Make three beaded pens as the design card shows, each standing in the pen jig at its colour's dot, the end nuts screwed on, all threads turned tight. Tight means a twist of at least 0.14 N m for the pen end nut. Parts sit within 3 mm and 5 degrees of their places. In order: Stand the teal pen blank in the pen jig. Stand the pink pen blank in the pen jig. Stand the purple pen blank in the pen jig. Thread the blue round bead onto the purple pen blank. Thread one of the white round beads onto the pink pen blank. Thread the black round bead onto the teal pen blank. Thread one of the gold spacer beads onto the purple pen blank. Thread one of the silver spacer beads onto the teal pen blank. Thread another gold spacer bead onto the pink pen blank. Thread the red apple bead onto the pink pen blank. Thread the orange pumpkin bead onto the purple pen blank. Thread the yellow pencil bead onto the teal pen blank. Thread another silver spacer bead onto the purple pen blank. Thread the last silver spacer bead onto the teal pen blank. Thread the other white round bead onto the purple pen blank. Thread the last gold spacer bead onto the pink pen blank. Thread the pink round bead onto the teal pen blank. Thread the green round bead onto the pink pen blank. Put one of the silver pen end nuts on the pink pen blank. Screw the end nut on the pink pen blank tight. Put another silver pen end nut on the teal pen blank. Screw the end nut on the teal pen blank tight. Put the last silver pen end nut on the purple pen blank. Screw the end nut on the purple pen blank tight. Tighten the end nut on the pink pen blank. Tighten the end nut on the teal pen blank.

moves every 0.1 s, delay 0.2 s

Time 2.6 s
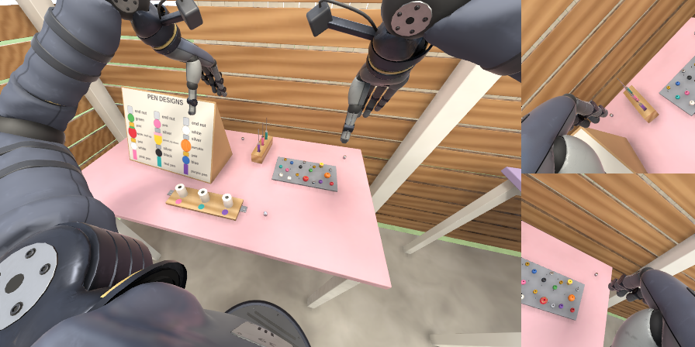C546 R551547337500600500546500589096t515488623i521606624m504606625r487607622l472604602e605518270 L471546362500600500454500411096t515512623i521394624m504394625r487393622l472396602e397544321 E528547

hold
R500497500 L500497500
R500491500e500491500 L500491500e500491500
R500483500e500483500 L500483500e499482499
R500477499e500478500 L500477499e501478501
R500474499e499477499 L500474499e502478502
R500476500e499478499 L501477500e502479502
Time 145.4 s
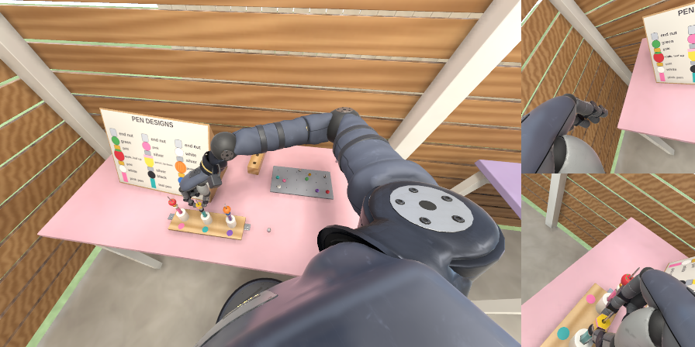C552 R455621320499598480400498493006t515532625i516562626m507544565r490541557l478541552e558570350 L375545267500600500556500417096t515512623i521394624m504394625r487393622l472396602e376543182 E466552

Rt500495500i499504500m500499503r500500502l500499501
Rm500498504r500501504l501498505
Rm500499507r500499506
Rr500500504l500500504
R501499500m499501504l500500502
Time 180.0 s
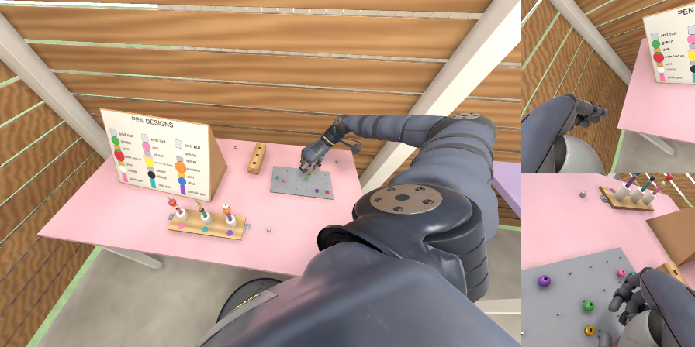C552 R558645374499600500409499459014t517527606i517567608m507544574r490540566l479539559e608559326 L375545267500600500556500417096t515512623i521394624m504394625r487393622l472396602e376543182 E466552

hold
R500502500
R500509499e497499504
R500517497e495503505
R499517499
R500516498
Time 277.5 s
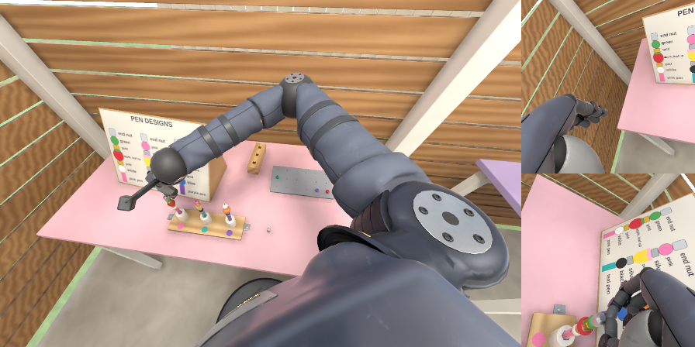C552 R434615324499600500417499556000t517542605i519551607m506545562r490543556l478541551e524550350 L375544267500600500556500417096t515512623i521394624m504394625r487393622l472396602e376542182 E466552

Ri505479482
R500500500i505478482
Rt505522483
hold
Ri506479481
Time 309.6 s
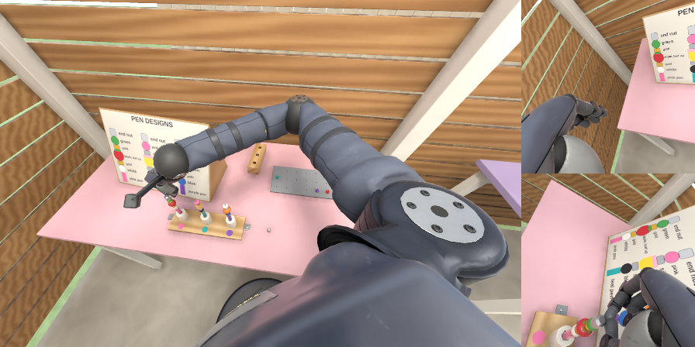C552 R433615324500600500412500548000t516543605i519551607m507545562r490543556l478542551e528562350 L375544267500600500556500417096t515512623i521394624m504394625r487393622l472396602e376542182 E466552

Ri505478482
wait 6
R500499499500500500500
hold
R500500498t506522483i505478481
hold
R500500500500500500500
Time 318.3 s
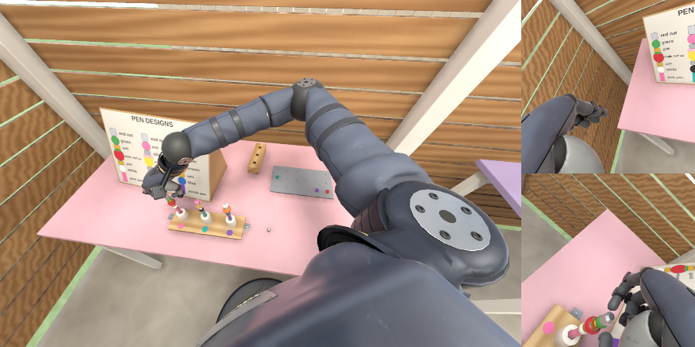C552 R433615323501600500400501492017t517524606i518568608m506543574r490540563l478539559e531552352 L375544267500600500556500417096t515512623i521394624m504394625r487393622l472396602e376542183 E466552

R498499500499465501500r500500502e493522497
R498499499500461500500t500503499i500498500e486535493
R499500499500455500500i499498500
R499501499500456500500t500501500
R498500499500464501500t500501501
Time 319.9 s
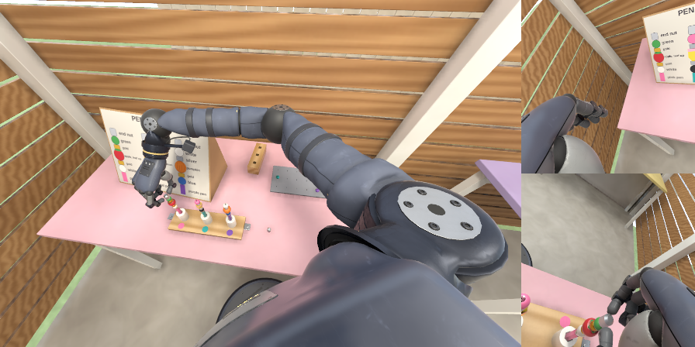C552 R431615322500600500461500408006t517532607i518562608m506543574r490540566l478539560e516566346 L375544267500600500556500417096t515512623i521394624m504394625r487393622l472396602e376542183 E466552

R501500501500514500500t500499500i500497500e514496506
R502500501500522500500t501507495i502492494m500500499r500500499l500500499
R502500502500528500500t503517489i504484488m500500497r500500497l500500497
R502500502500530500500t504524484i505479483l501500497
R502499502500530501500i505480485m500500497r500500497
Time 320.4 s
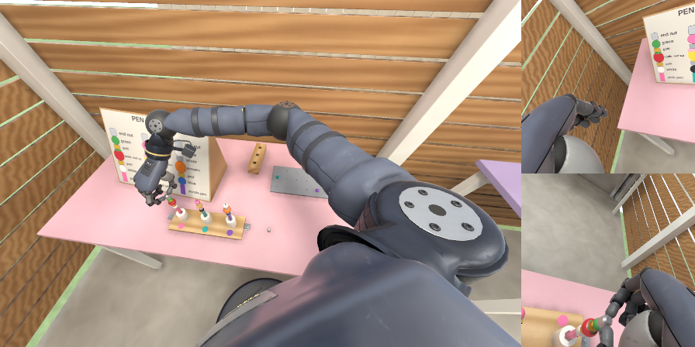C552 R432615323501600500440501420001t517534606i519557607m507543573r490540565l478539559e523564349 L375544267500600500556500417096t515512623i521394624m504394625r487393622l472396602e376542183 E466552

R503499502500525501500t505524484i505478484m500500497r500500497l501501498e517490506
R503499503499519501500m500500497l501501498
R503500503499510500500m500500497r500500497l500500498
R502500502500504500500t507523484m500500497r500500497l500500498
R502500502
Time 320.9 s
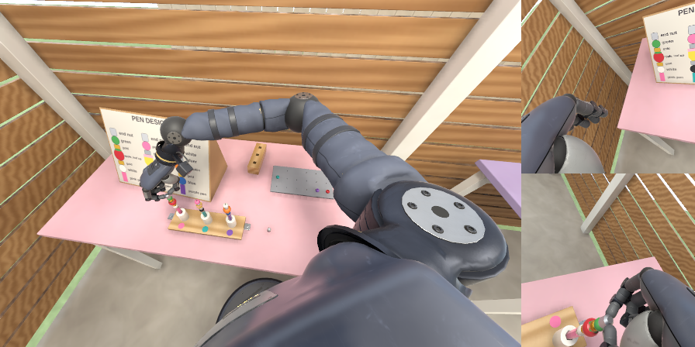C552 R432615323500600500412500452000t514535606i519557608m507543569r490540561l479540555e530561351 L375544267500600500556500417096t515512623i521394624m504394625r487393622l472396602e376542183 E466552

Rt508523483i505477483m500500497r500501497l500501498
hold
hold
R502500502500506500500m500501498r499501499l500501498
R503500502500513499500
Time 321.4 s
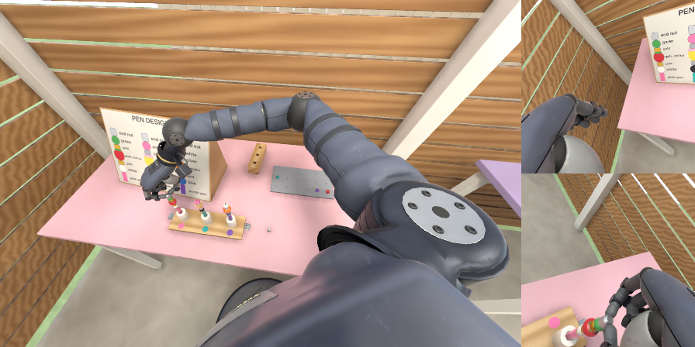C552 R433615323499600500411499455000t514536606i519557608m507543564r490541557l479541552e531561351 L375544267500600500556500417096t515512623i521394624m504394625r487393622l472396602e376542183 E466552

R503500502501521499500
R503500502501527500500t509523483m500501499r500502499e504488502
R503500502500529500500
R503500501500529500500
R503500500500524500500t506522485i505478484
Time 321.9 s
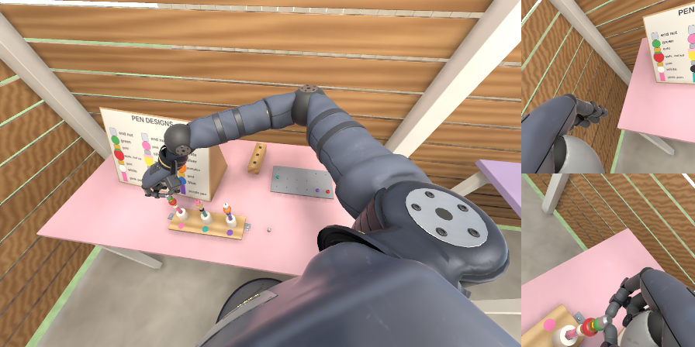C552 R433615324500600500400500492000t515538605i519554607m507545562r490543556l478542551e533556352 L375544267500600500556500417096t515512623i521394624m504394625r487393622l472396602e376542183 E466552

R503501495500517500500t505518488i505480486
R502501495500510500500
Rt505519487i505479485
Rt505520486i505479484
hold
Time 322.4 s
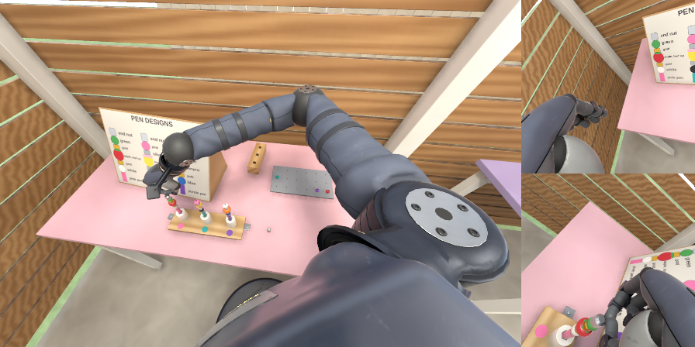C552 R433614325499600500402499520000t516542604i519551606m507545562r490543556l478542550e532557351 L375544267500600500556500417096t515512623i521394624m504394625r487393622l472396602e376542182 E466552

R500499499500500500500t505521485i505479483
Ri505478483
Ri505478482
Rt506522483
R500500500500500500500t506523483i506478481
hold
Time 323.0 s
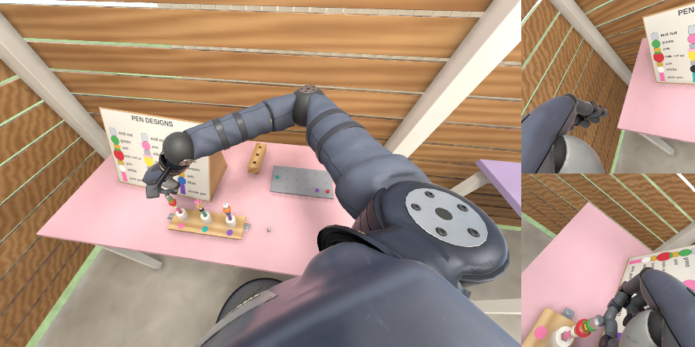C552 R433614325498600499402498520000t516542605i520550607m507545562r490543556l478542550e532557352 L375544267500600500556500417096t515512623i521394624m504394625r487393622l472396602e376542182 E466552

Rt506522483
Rt506522482i506479480
Rt506521482i506480480
Rt505517485i505484484m500500502r500500501l500500501
Rt503504494i502498494r500497503l501499503
Rt501489501i499513500m500499506r500496506l501498507
Rt501483502i499518502m500499510r500498505l501498505
Rr500500504l500499503
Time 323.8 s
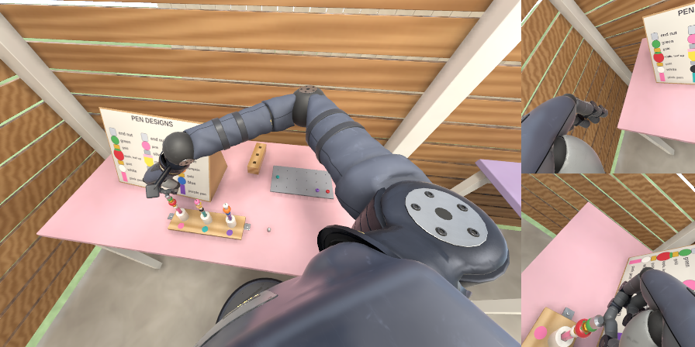C552 R433614325498600499402499520000t517542604i521551606m507545564r490541558l478541552e532558352 L375544267500600500556500417096t515512623i521394624m504394625r487393622l472396602e376542183 E466552

Rt500492501i498508501r500500502l500500502
Ri499501500m499500502r500500502
Rt500501500r500500502l500500502
Rt500501500i500498500r500500502
Rt500501500r500500502
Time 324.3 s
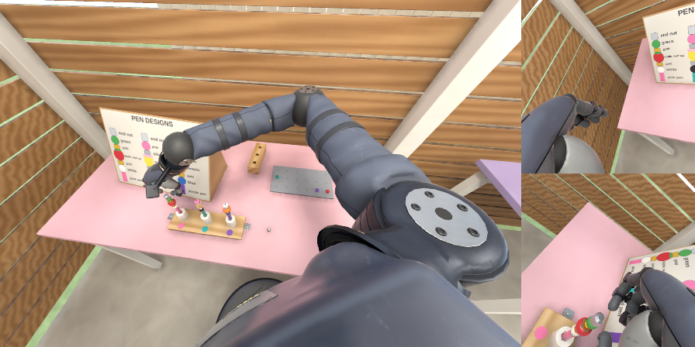C552 R433614325498600499402498520014t517526606i518568608m506544574r490540563l478540558e532557352 L375544267500600500556500417096t515512623i521394624m504394625r487393622l472396602e376542183 E466552

Rt500501500r500500502l501500501
Rt500501500
Rt500501500
Ri499499500l500499500
Rt500501501
hold
Rt500501500
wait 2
R501502497500498499500
R502505493501496497500
R501505491501493497500
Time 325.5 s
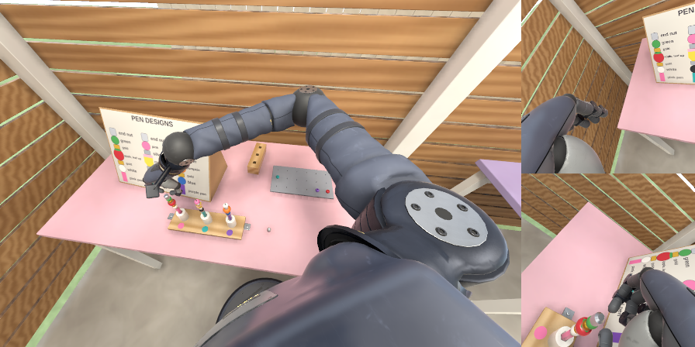C552 R433614325499600499402499519010t517529606i517566608m506544574r490540566l479539559e532558352 L375544267500600500556500417096t515512623i521394624m504394625r487393622l472396602e376542183 E466552

R500504493501489499500
R500503495500485500500
R501502496500483500500
R500501498499481500500
R499500499499478500500
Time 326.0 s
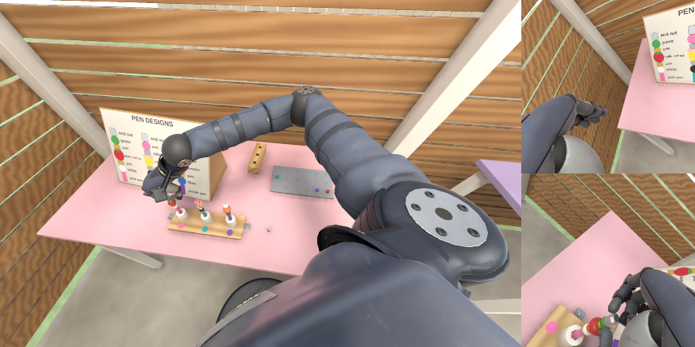C552 R433616321501600501400501500010t517529606i517566608m506544574r490540566l479539559e531557352 L375544267500600500556500417096t515512623i521394624m504394625r487393622l472396602e376542183 E466552

R499500500499473500500
R499500500500467500500
R499500500500462500500
R499500499500457500500
R499500499499454500500
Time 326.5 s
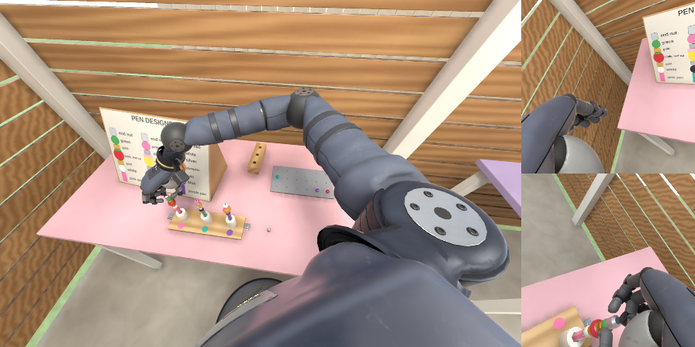C552 R433616321501600501412502452010t517529606i517565608m506544574r490540566l479539559e530559351 L375544267500600500556500417096t515512623i521394624m504394625r487393622l472396602e376542183 E466552

R499500499499453500500e464507487
R499500499499456499500
R500499499500464500500
R500499499500475500500
R501500500500487500500
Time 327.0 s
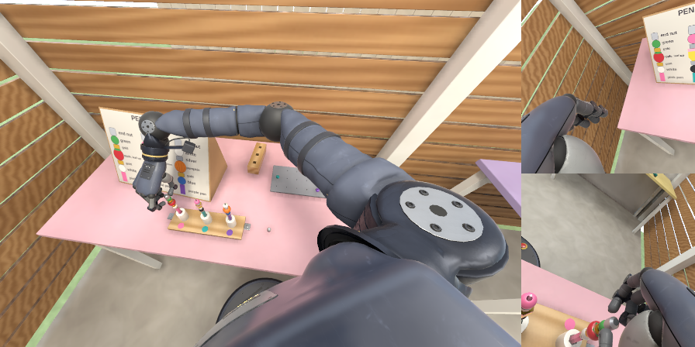C552 R433616320501600500473500404010t517529606i517565608m506544574r490540566l479539559e515564345 L375544267500600500556500417096t515512623i521394624m504394625r487393622l472396602e376542183 E466552

hold
hold
hold
R499498504
R498496507
hold
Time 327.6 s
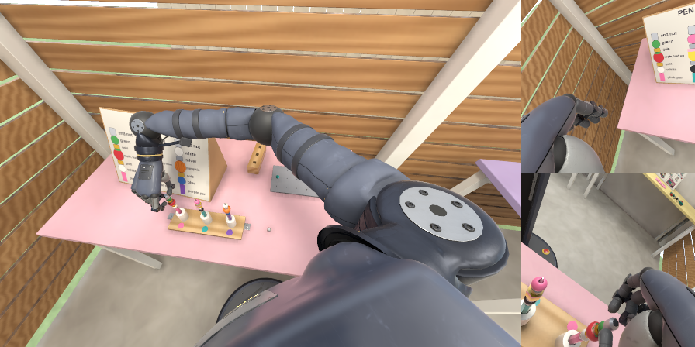C552 R433616320501600500490500400010t517529606i517565608m506544574r490540566l479539559e508564342 L375544267500600500556500417096t515512623i521394624m504394625r487393622l472396602e376542183 E466552

R500499502
hold
R500500500501500500500
R500500500
Rt500503500i500495500
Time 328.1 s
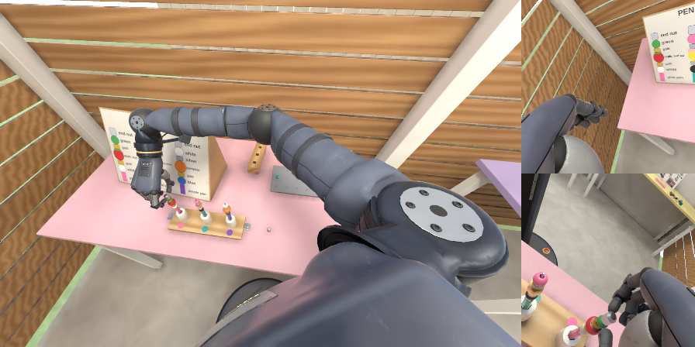C552 R432615322501600500490500400010t517529606i517565608m506544574r490540566l479539559e508564342 L375544267500600500556500417096t515512623i521394624m504394625r487393622l472396602e376542183 E466552

Rt500504500i501495500
Ri501494499
Rt500503500i501494499
Ri500495500
Rt500499500i500499500
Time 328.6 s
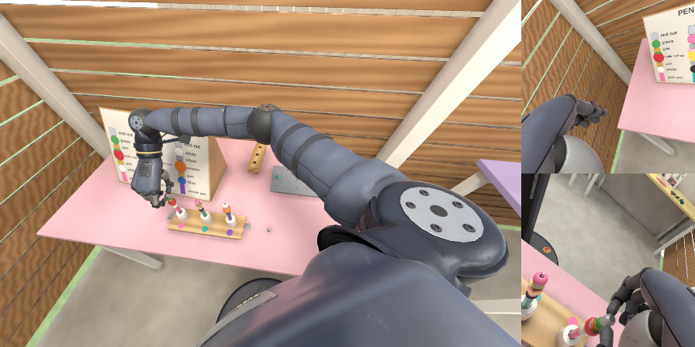C552 R432615322501600501490501400004t517533606i518560608m506544574r490540566l479539559e508563342 L375544267500600500556500417096t515512623i521394624m504394625r487393622l472396602e376542183 E466552

Rt501507496i501492495m500500499r500500499l500501499
Rt503516490i504484488m501500497r500500497l501500498
Rt503523485i505479484l501500497
Rm500500497r500500497l501500497
R500499500500501500500t503523485i505477484m500500497r500500497
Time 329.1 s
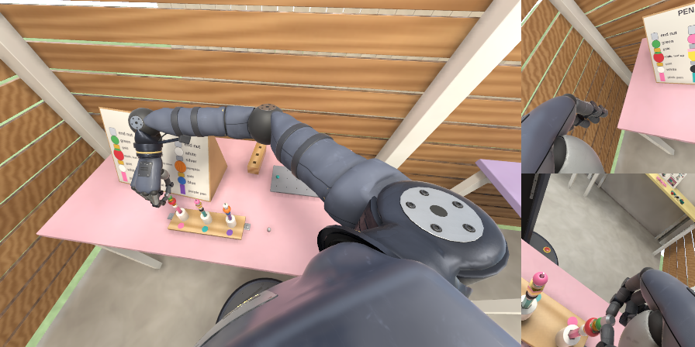C552 R432615322501600501490501400001t517534605i518558607m507544571r490540564l479539558e508563342 L375544267500600500556500417096t515512623i521394624m504394625r487393622l472396602e376542183 E466552

R500500501500508500500m500500497r500500497l500500498
R501500501500516500500m500500497r500500497l500500498e514499508
R501500502500524500500m500500497r500500497l500501498
R501500502501531500500
R502500502501534500500m500500497r500501498l500501498e531496513
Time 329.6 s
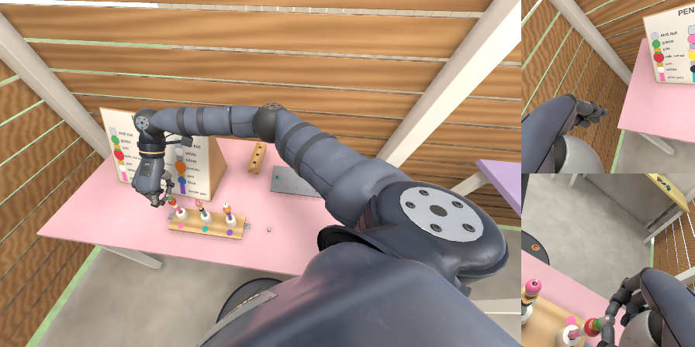C552 R432616323502600500469501405001t517535606i519558608m506544567r490540560l479539554e514564345 L375544267500600500556500417096t515512623i521394624m504394625r487393622l472396602e376542183 E466552

R502500502501534501500
R501500503500528501500
R501500503500521501500t507523484i505477482m500501498r500501499l500501499
R501500503501512500500
R501500502501505500500
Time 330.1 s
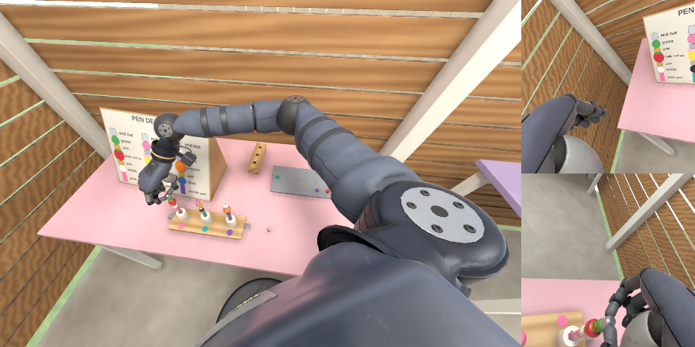C552 R433615323501600500425501433000t514535606i519558608m506544564r490541558l479541552e526562350 L375544267500600500556500417096t515512623i521394624m504394625r487393622l472396602e376542183 E466552

Rt508523484r499501499l500501499
hold
R500500503501501500500
R500500503501507500500t509523484r500502499e504492502
R501500502501515500500
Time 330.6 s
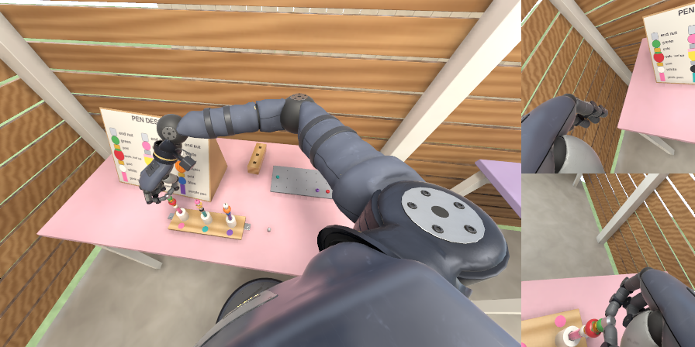C552 R433615323501600500423501436001t513535606i519558608m506545562r490542556l478542551e527561350 L375544267500600500556500417096t515512623i521394624m504394625r487393622l472396602e376542183 E466552

R501500502501523500500
R501500501501528500500
R501500501501526500500
R501500500500520500500
R501500500500511500500
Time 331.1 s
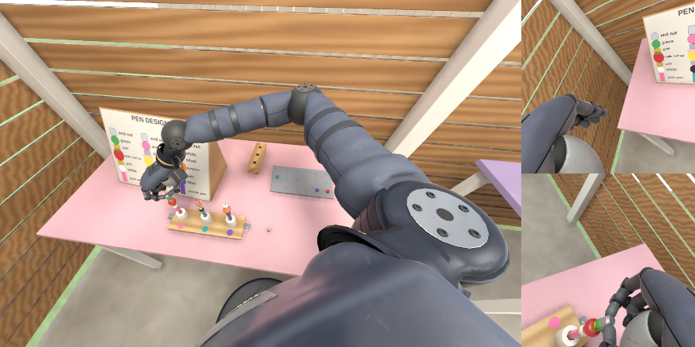C552 R433615323501600500406501467001t515535606i519558608m506545562r490543556l478542551e530556351 L375544267500600500556500417096t515512623i521394624m504394625r487393622l472396602e376542183 E466552

hold
hold
hold
hold
R501500500501506499500
R501500500501511499500
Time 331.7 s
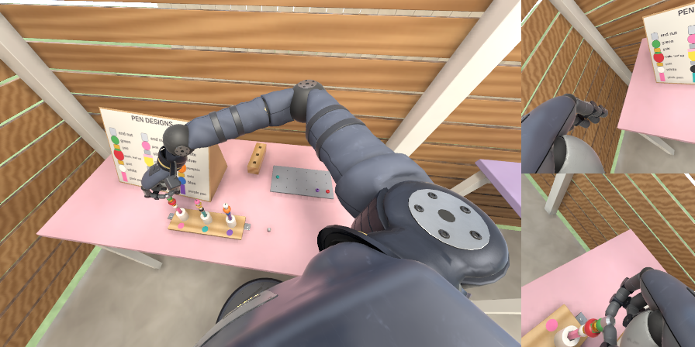C552 R433615323501600500402501480001t514535606i519558608m506545562r490543556l478542551e531554352 L375544267500600500556500417096t515512623i521394624m504394625r487393622l472396602e376542183 E466552

R501500500500512500500e499494500
R501500500500511500500
R500500500500508500500
Rt510523484i505477483
hold
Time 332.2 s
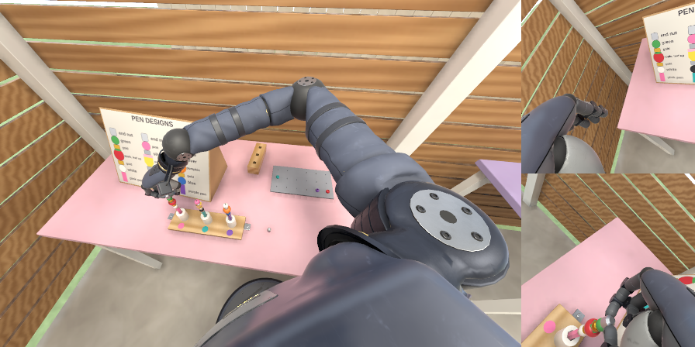C552 R433615323501600500400501497001t513535606i519558608m506545562r490543556l478542551e531553352 L375544267500600500556500417096t515512623i521394624m504394625r487393622l472396602e376542183 E466552

hold
R501500499501508499500
R501501498501515499500
R500501497500519500500
R500500497500518500500t510524483i505478483
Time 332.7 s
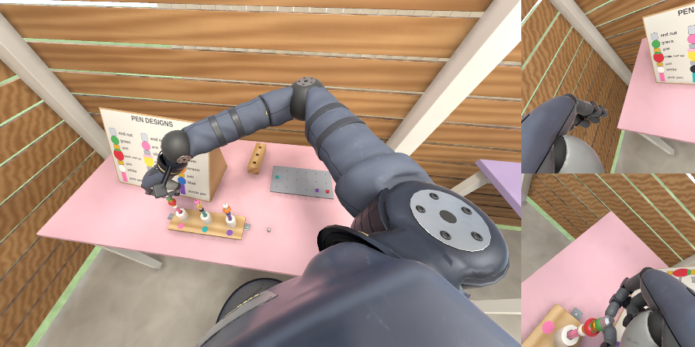C552 R433615323502600501400502508001t514535606i519557608m506545562r490543556l478542551e530553351 L375544267500600500556500417096t515512623i521394624m504394625r487393622l472396602e376542182 E466552

R500500497500511500500
hold
R500500496501501500500
hold
hold
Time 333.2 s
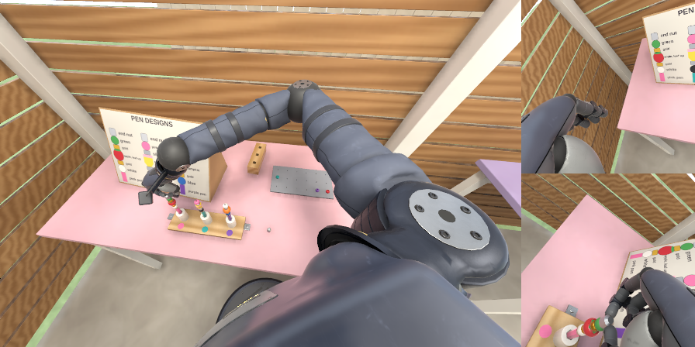C552 R433615323502600500403502525001t513535606i519557608m506545562r490543556l478542551e529554351 L375544267500600500556500417096t515512623i521394624m504394625r487393622l472396602e376542182 E466552

R500500498500495500500t512524483i505479484
R499500499500489500500
R499500500500486500500
R500500499499487501500
R500500498499492501500
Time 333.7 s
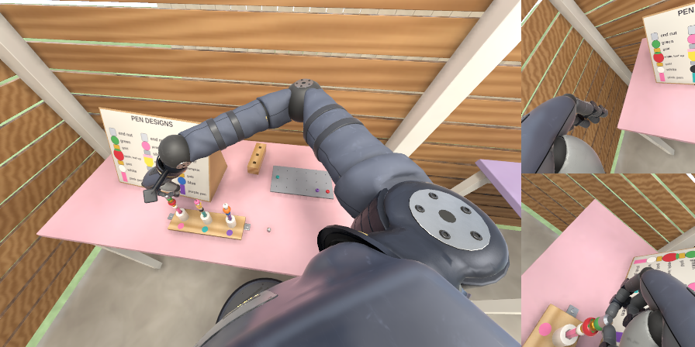C552 R433615324502600501401502515001t516535607i519556608m506545562r490543556l478542551e529554351 L375544267500600500556500417096t515512623i521394624m504394625r487393622l472396602e376542182 E466552

R500500498500497500500
hold
hold
R500500499
hold
hold
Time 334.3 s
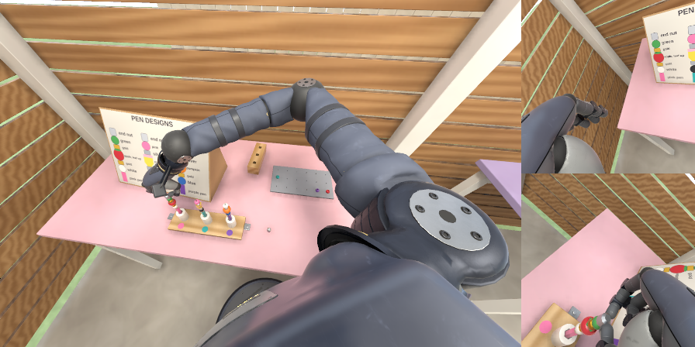C552 R433615324501600501400501505001t518535607i519556608m506545562r490543556l478542551e531553351 L375544267500600500556500417096t515512623i521394624m504394625r487393622l472396602e376542182 E466552

hold
Rt506521486i504482488
Rt503510495i502492496
Rt500499500i500501500
Rt500498500i500502500
Rt500496500i499503500
Rt500495501i499504500
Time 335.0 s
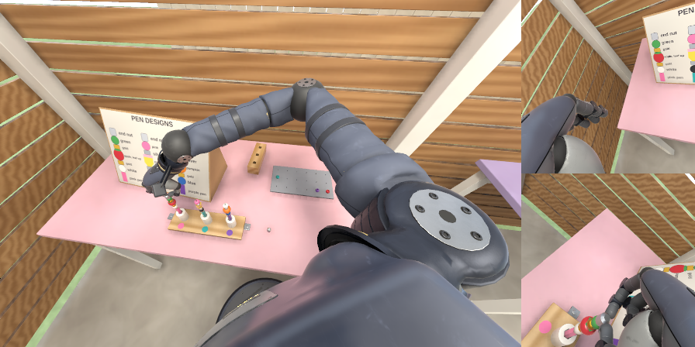C552 R433615324501600500400501505001t518535607i519556608m506545562r490543556l478542551e531553352 L375544267500600500556500417096t515512623i521394624m504394625r487393622l472396602e376542182 E466552

Rt500493500i499508500m500499504r500498504l500498503
Rt499496500i499507500m500499506r500499503l500499503
Rr500498506l501497504
Rm500500506l501499505
R500499500m500500506r500500504l500500503
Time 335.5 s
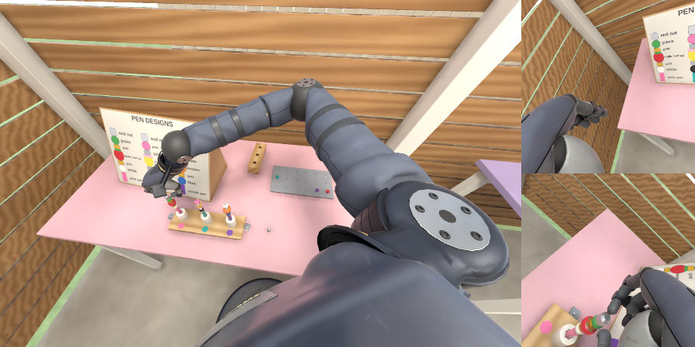C552 R433615324501600500400501505012t518527607i518565608m506544567r490542559l478541553e531553352 L375544267500600500556500417096t515512623i521394624m504394625r487393622l472396602e376542183 E466552

R500497499r500500503l500500503
R500493498m500500503l501499502
R500487498r500500502l501499503
R500482499r500500502
R500485500r500499501l500500501
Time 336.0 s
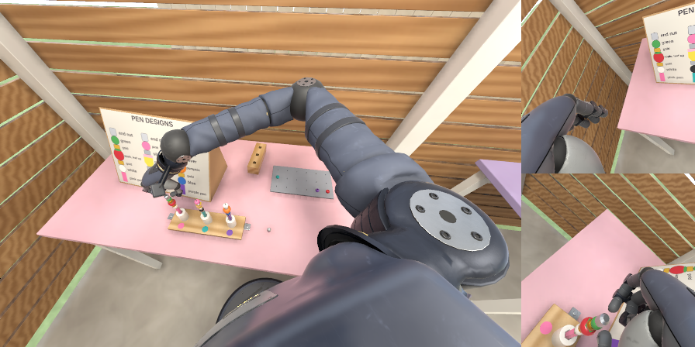C552 R433614323501600500400501505012t517527607i517566608m506543573r490541564l478539558e531553352 L375544267500600500556500417096t515512623i521394624m504394625r487393622l472396602e376542183 E466552

Rr500499501
hold
hold
hold
R500506498
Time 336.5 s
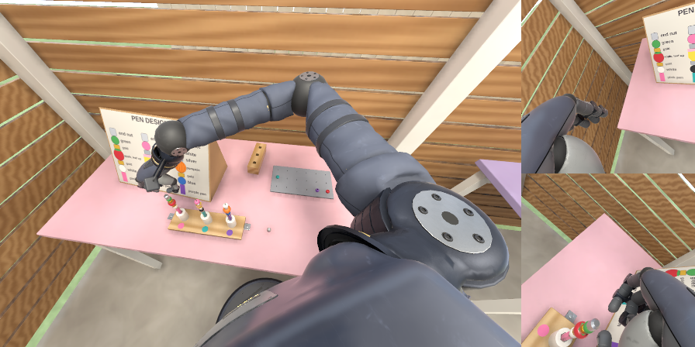C552 R433609323501600501400501505012t517527607i517566608m506543574r490540566l479539560e531550352 L375544267500600500556500417096t515512623i521394624m504394625r487393622l472396602e376542183 E466552

R500511495
R500513496
R500511499
R500507500
R500504500
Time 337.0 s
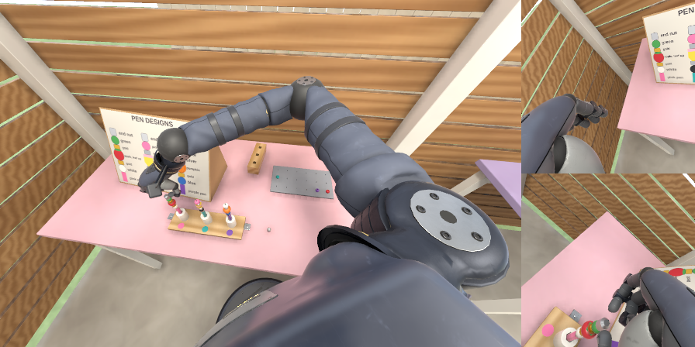C552 R433614322501600501400501505012t517527607i517566608m506543574r490540566l479539560e530553352 L375544267500600500556500417096t515512623i521394624m504394625r487393622l472396602e376542183 E466552

hold
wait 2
R500500500t500505500i501495500
hold
Ri500495500
Rt500502500i500495500
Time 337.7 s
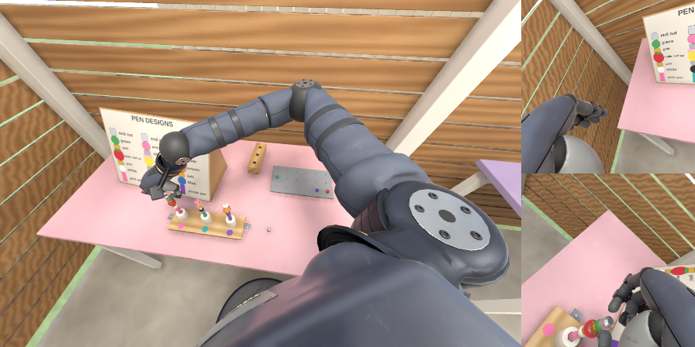C552 R432615322501600501400501505009t517529607i518564608m506543574r490540566l479539560e530554352 L375544267500600500556500417096t515512623i521394624m504394625r487393622l472396602e376542183 E466552

Ri500495500
Rt500502500i501495500
Rt500499499i500499499
Rt500502498i500498498m500500499r500500499l500500499
Rt501504497i501496497m500500497r500500497l501500497
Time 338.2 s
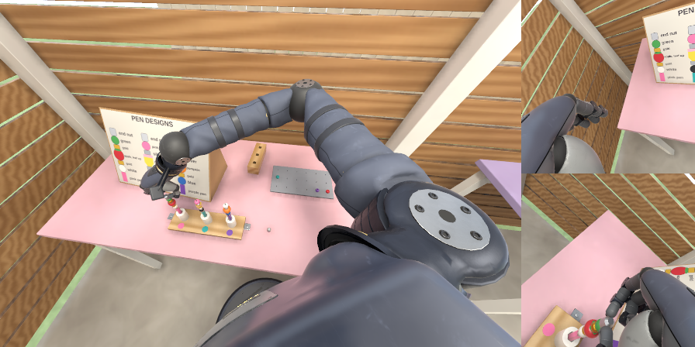C552 R432615322501600501400501505003t517532607i518558609m507543574r490540566l479539560e530554352 L375544267500600500556500417096t515512623i521394624m504394625r487393622l472396602e376542183 E466552

Rt501506497i501495497
Ri501494498m500500497r500500497
R500499501500502500500t500505498m500500497r500500497l501500497
R500499501500503500500i501494498m500500497
R500500501500504500500i501494497m500500497r500500497
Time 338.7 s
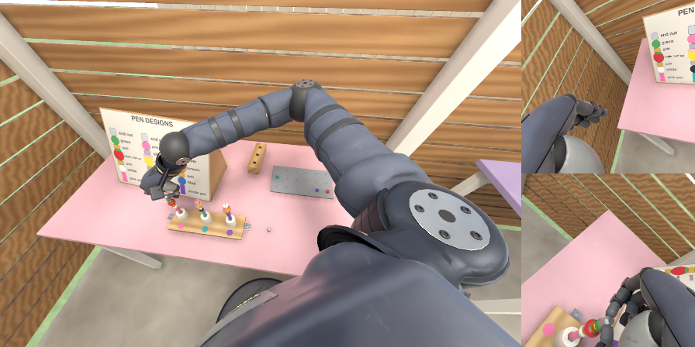C552 R432615322501600501400501505002t518534606i519558607m507543571r490540563l479539557e530554351 L375544267500600500556500417096t515512623i521394624m504394625r487393622l472396602e376542183 E466552

R501500501m500500497r500500497l500500498
R501500501
Rm500500497r500501497l500501498
hold
hold
